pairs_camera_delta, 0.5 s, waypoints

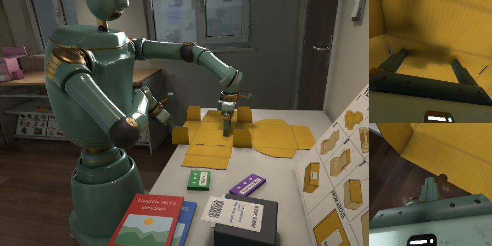R -39 24 1121, 61 60 53, 44 30 -85, 0. L 179 20 1071, 0 92 38, -25 37 -90, 109. Base. Camera 440, -6 -93 -37

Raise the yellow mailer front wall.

R: position x=+17 y=+4 z=-4 rotation rx=+0.0 ry=-0.1 rz=+0.1 grip=+1 | L: position x=+1 y=+7 z=+4 rotation rx=-0.4 ry=+0.0 rz=+0.5 grip=+1 | base forward=+0 left=+0 turn_left=+0.0
